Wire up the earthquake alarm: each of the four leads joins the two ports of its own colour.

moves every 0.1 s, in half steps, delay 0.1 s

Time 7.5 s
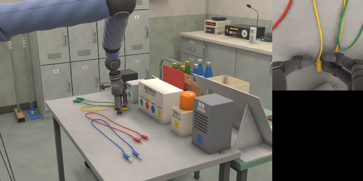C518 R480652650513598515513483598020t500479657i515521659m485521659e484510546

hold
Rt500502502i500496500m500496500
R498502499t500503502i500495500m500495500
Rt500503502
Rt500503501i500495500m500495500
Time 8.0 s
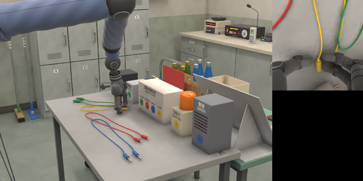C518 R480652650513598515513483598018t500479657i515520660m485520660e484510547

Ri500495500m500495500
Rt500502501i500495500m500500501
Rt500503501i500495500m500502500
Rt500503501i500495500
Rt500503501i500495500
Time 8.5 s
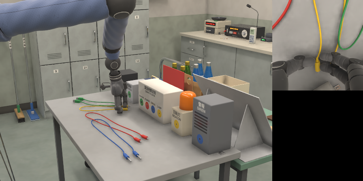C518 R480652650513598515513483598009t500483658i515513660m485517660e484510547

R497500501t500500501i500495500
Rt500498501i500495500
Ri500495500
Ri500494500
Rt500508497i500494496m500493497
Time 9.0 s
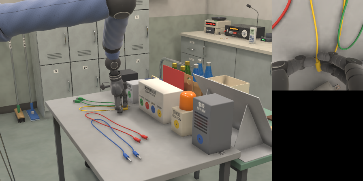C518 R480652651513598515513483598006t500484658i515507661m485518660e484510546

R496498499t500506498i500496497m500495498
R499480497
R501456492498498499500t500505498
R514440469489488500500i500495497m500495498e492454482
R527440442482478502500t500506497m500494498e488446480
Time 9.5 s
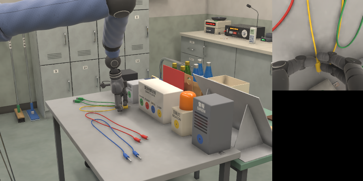C518 R480649650513598515512483598004t500485658i515506660m485517660e484508545

R540450415478470500500t500507497e494472446
R550462397481466499500t500507496i500494496m500494497e495494425
R554474386486464499500t500508496i500493496m500493497
R557478385490462498500
R554486386494462500500t500509495m500492497e483492392
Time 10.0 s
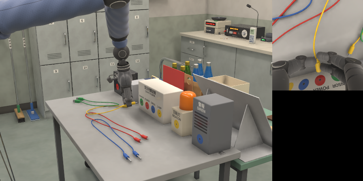C518 R491638627511599504486498599003t500486658i515506660m485517660e482500529

R554490390498464499500i500492496
R556504408498468499500t500510494i500492495m500492496e486534400
R559516433498474499500i500491495m500491496e493546431
R552528471498486499500t500511494
R540530503t500511493
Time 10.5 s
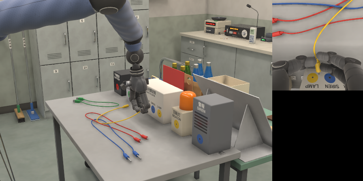C518 R506638602509599505457499590002t500486659i515505660m485516660e478503503

R519518512t500512493i500490494m500490495
hold
Ri500489494m500489495
Ri500490494m500490495
hold
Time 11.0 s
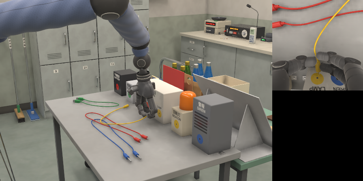C518 R512642602509599505455500589002t500486659i515505660m485516660e479506504

R499498504
hold
R498496506
hold
hold
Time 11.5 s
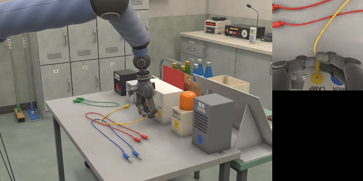C518 R512642602509599505455500590002t500486659i515505660m485516660e479506505

hold
R504498506499510502500
R509498510499520504500
R510498513498524506500
R511498511499522504500
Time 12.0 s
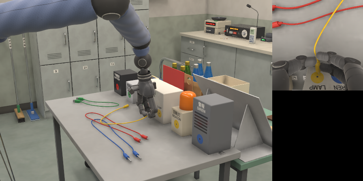C518 R513642603508600504462500592002t500486659i515505660m485516660e480507507

R507500509497514501500
R506502507
R509502506500500500500
R509498506e503502510
R507496505
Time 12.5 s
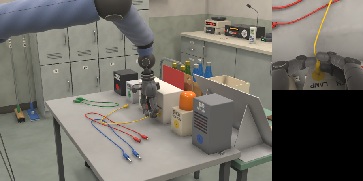C518 R516643605507600501472500596002t500486659i515505660m485515660e481508511

Rt500514491i500488493m500489495
Rt500516489i500487491m500487493
Rt500518488i500485490m500485492
Rt500521485i500482488m500482490
R505496504501498498500t500522485
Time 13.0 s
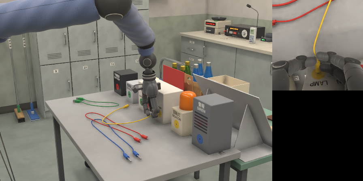C518 R517643606507600502472500596001t500487659i515505660m485515660e481508512

R512496507501494496500t500522484m500481490
R518496509502494494500t500523483i500481487m500481489
R520496510502494494500m500480489
R515496510
R512496509
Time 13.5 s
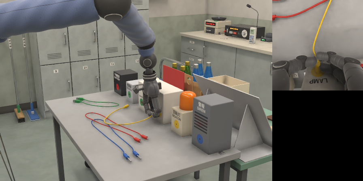C518 R518643606509600503468500595000t500487659i515505660m485515660e481508512

R507496505
R501496503
R497496501
hold
hold
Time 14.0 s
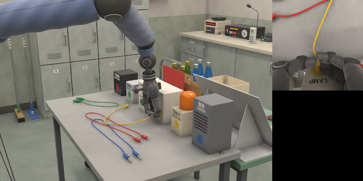C518 R518643606510599503467500594000t500487659i515505660m485515660e481508511

R502496505
hold
hold
hold
Rt500516488i500489491m500487492
Rt500501496i500505497m500499497
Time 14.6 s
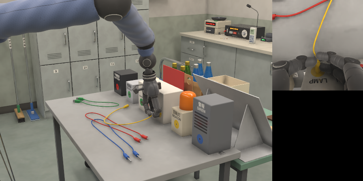C518 R518643606510599503467500595000t500487659i515505660m485515660e481508511

Rt500490500i500517500m500507500
Rt500488501i500518500m500509500
R501496503t500488502i500516501m500509501
Rt500495500i500506500m500508501
Rt500499500i500501501
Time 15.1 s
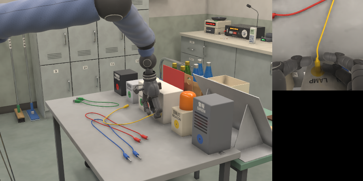C518 R519644606510599504467500594025t500475659i515524659m485521659e481508511

R497492503t500501500
R490476498t500501500m500504501
R479458494m500503501e491478484
R452448490500498500500m500499501e488472476
R432450499500492500500m500497500e489476478
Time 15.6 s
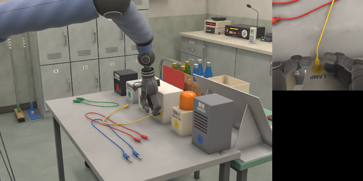C518 R516639606510599504467500594027t500475659i515523660m485527660e480506509

R427464538500480500500e500482517
R434480579499468502500m500498499e510486560
R439492605497462501500e517492587
R444496609497462501500m500499500e516494590
R444494607500464500500e511494591
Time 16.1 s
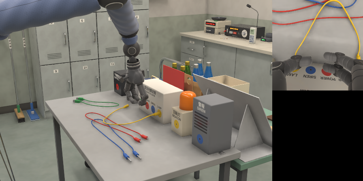C518 R499632621509599505446500584026t500475659i515523660m485524660e480500517

R446492603502464501500e508496589
R447496602502464501500e506500588
R448506598500466500500e504506592
R455524586500476500500e505518579
R464542568500484500500e506532567
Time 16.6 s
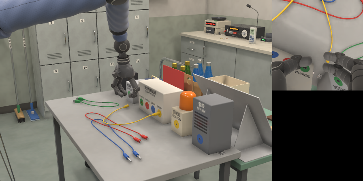C518 R486633648506600507422500563026t500475659i515523660m485523660e482498542

R476548544e507538548
R485540526503498499500e505534530
R490524513
hold
hold
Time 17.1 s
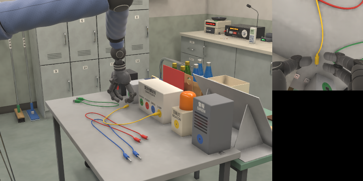C518 R482643656506599508419500559026t500475659i515523660m485523660e483505554

hold
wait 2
R499498497
R498496495
R497496497
hold
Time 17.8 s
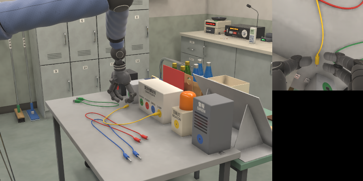C518 R482643656506599509420500559026t500475659i515523660m485523660e483505553

hold
R498514506
R501530507
R501536507500498500500
R502530505
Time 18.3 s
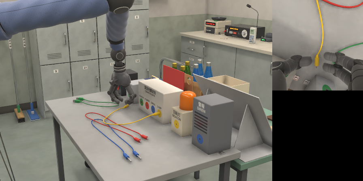C518 R482646656506599508420500559026t500475659i515523660m485523660e483507555

R500524504
R499520502
R499510502
hold
hold
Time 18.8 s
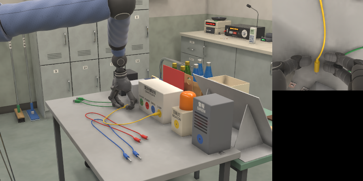C518 R483653657506599509419500559025t500475659i515523660m485523660e484512556

Rt500505500i500495500m500495500
hold
R498500499m500495500
Rt500503500i500496501m500495500
Rt500503500i500496501m500495500
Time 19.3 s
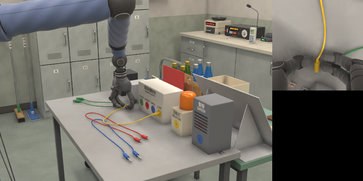C518 R483653657506599509419500559016t500480659i515518659m485518660e484512556

Rt500503500i500496501m500495500
Rt500504500i500496501m500495500
Rt500504500i500496501m500495500
Rt500499500i500496501m500500499
Ri500495500m500500499
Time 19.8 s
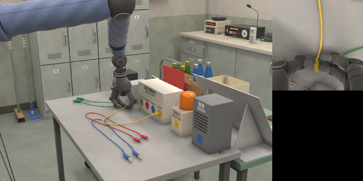C518 R483653657506599509419500559007t500484659i515513660m485513661e484512556

Ri500495500
Ri500495500
Ri500496501
Ri500496501
Ri500495501
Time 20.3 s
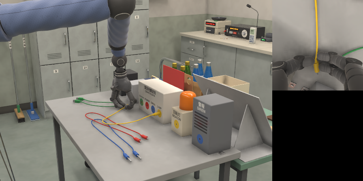C518 R483653657506599509419500559006t500481659i515507660m485513660e484512556

Rt500505498i500498499m500497499
R498488499t500506498e498494506
R498468499m500496499e496478499
R507448481500504500500t500505497i500498498
R521442448500508500500t500505497i500496498m500496498
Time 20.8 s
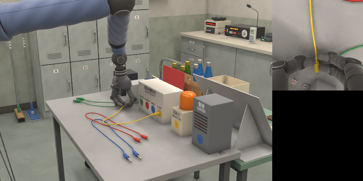C518 R483649657506599509419500559004t500484659i515506660m485513660e484509556

R533446416500512500500t500506497m500495498
R541452398500516500500e496474397
R544462388498518499500t500507497i500496498e493480394
R547470387498518499500i500495497m500494497e490488390
R548478386499518502500t500507496m500493497e486496389
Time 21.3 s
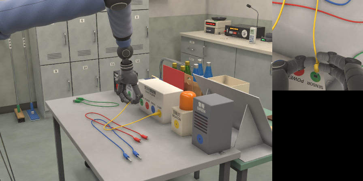C518 R493637633508599508428500569002t500484659i515506660m485513661e483501533

R548486384499518502500t500508496i500494497e483500392
R547492381498518499500t500508495m500492496e481506398
R547496381498516499500t500509495i500494496e477508401
R548498384498516499500i500493496e475512402
R550498384498518499500t500510494m500491496e473532399
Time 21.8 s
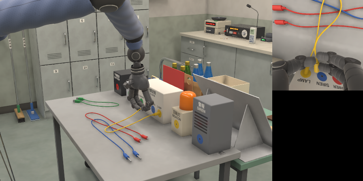C518 R506635602508599507439499579001t500485659i515505660m485512660e477501504

R548498384498518499500e471550394
R547498381498518499500t500511494i500492496e468540403
R551504393498516499500m500490495e471526426
R555516416498514499500t500512493i500492495e482536452
R552526452498510499500t500513493i500491495m500489495e497546480
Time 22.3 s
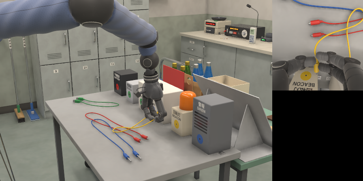C518 R520636572509599505452500588001t500485659i515504660m485512660e469509479

R544532487t500513492i500491494m500489494
R529524509i500490494m500488494
R511510511t500514492
R499500504t500513492
Ri500491495m500489495
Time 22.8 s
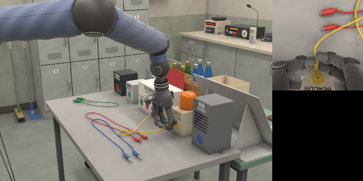C518 R529642569509600504455500589000t500485659i515504660m485512660e470515479

hold
hold
hold
R499496504
hold
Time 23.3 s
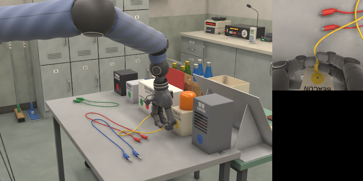C518 R528642570509599504455500589000t500485659i515504660m485512661e470515479

hold
hold
R503494510499506502500
R506494517499512504500
R508496518
R506502511
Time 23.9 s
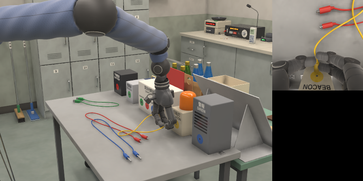C518 R529642572508600504458500591000t500485659i515504660m485512661e472515481

R509500506
R509498506
hold
hold
R499496502t500515491i500489493m500487493
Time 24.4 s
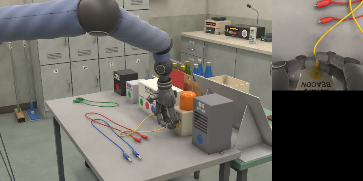C518 R532643573507600503460500591000t500485660i515504660m485512661e473516484

Rt500517489i500487492m500485492
Rt500521486i500484490m500482490
R505496504t500523484i500483488m500480488
R512496509t500524483i500482488
R515496510i500482487m500479487
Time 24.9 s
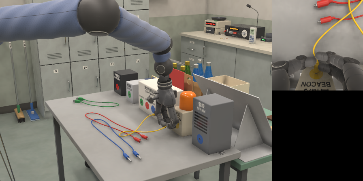C518 R532643573508600503460500591000t500486660i515503660m485512661e473516485

R515494510t500524482m500478487
R512494509i500482487
hold
R503494503
R496494500
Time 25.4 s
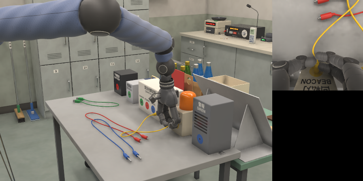C518 R534643574507600503460500591000t500486660i515503660m485512661e474516486

R494494500
R494494500
R496494500
R499494502
hold
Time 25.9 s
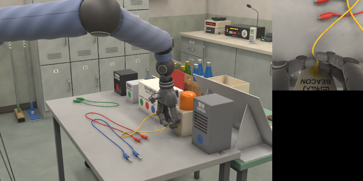C518 R534643574508600503460500591000t500486660i515502660m485511661e474516486

hold
Rt500522484i500485489m500481488
Rt500511492i500498495m500492494
Rt500496498i500513499m500505498
Rt500491500i500518500m500510499
Rt500490501i500517501m500510500
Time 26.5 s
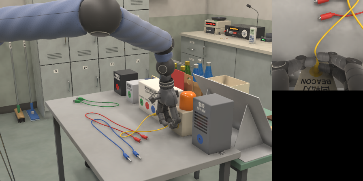C518 R534643574508600503460500591005t500484658i515509659m485513659e474516486

Rt500493500i500510501
Rt500498499i500503500m500502500
hold
R493486497t500501500i500499500
R481466493e492482488
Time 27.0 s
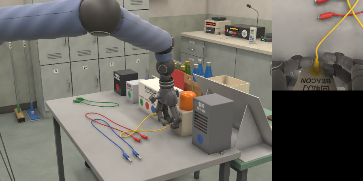C518 R534643574508600503460500591023t500477658i515522660m485521660e474516486

R460450493500498500500e486480475
R431446496499490502500e481480467
R415458520500476504500e490486483
R413478556499458508500e508488523
R417492590498448510500e525488557
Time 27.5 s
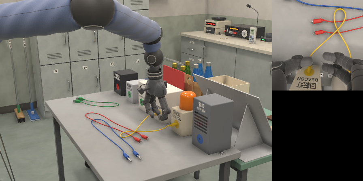C518 R519632576506600504449499586022t500477659i515521660m485521660e470511479

R418498603499442513500e531488575
R419496601499442513500e530488581
R420496599500442511500e529490585
R418498599500444511500e528490593
R419496601502444512500e525492598
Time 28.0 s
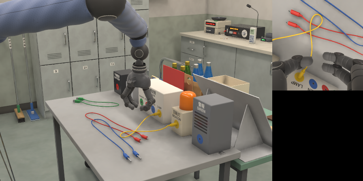C518 R499632601494600503414494550021t500477659i515521660m485521660e477507498

R421496602502444512500e523494604
R421496600500444511500e520492607
R420496599500444511500e516492612
R420496599500442511500e511494618
R420496599500444511500e506494621
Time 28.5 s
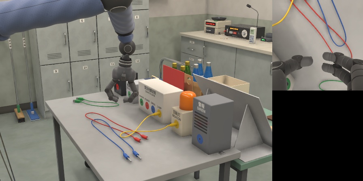C518 R478632627484599497401484501021t500477659i515521660m485521660e482503526

R419496601500444511500e500494631
R419496601500444511500e493494631
R419496601502444512500e485496634
R420498599502444512500e478498636
R420498599501444509500e471496639
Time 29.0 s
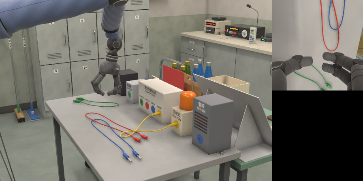C518 R457631653478597488415475453021t500477659i515521660m485521660e481500561

R419498601501444509500e461494642
R419496601501444509500e450492642
R420498599500444511500e443494639
R420502597501446509500e436496634
R427516587501456507500e437506621
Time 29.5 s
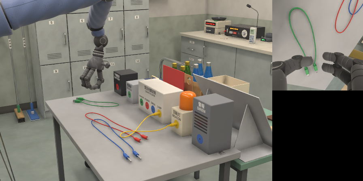C518 R437631678478595476452468418021t500477659i515521660m485521660e469498598

R439536573502468505500
R455548553500480504500
R471550536
R484538519
hold
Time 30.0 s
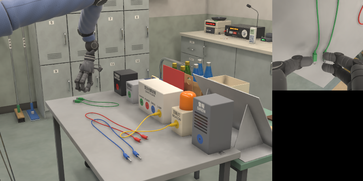C518 R425642694480594471472466410021t500477659i515521660m485521660e457503622

R498502499
hold
hold
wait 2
R496498499
R497498497
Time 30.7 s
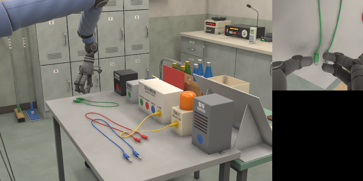C518 R424643694480594472472467410021t500477659i515521660m485521660e457505623

hold
hold
hold
R502512490510500496500t500502499i500499500m500499500
R506528481519500495500t500507497i500494498m500494498
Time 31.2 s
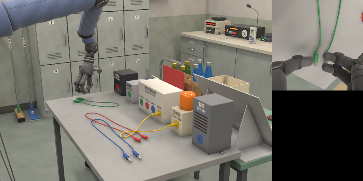C518 R424643693480594472472467410021t500477659i515521660m485521660e457505623

R507538483517500496500t500503499i500498500m500498500
R503538497510500497500t500508496i500493497m500493497
R506526524t500501500i500499500m500499500
R510508545t500497502i500502501m500501501
R511488548m500503502
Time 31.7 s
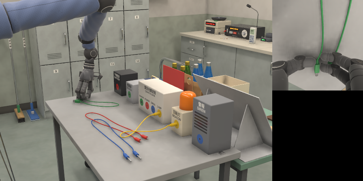C518 R426652693483597482471478407008t500485655i515515658m485516658e463511617

R509476538i500503502m500503502
R497464525493500501500
R488460515488500504500m500500501
R486472507490500503500
R493488502496500500500m500499500
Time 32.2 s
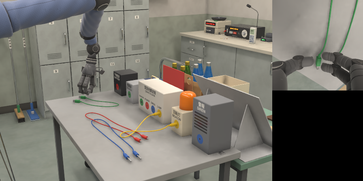C518 R427646701482596478471473408017t500480658i515519660m485519660e456508625

hold
hold
R498510495495508502500i500499499
R497520490492516503500t500504498i500496498m500496498
R499530493495514502500t500503500i500497500m500498500
